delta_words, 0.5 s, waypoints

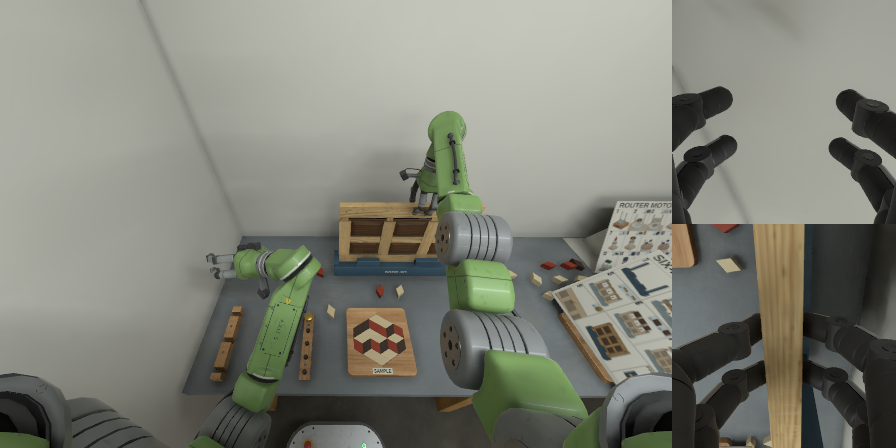R 270 495 564, -2 100 -1, 1 1 100, 15, tips 18 -16 146, 18 16 146, -18 16 146, -18 -16 146. L -287 503 371, -83 40 39, -55 -45 -70, 66, tips 19 41 146, 18 -41 147, -18 -41 146, -18 41 146. Base. Head 0 45. Camera 833, 0 71 71, 100 0 0

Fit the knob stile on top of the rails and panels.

R down 8 near 1 tipaway 0 close 15t500524488i500464479m500464479r500537478 L right 0 tipleft 1 close 1t499501500i500500500m500500500r500500500 B500499500
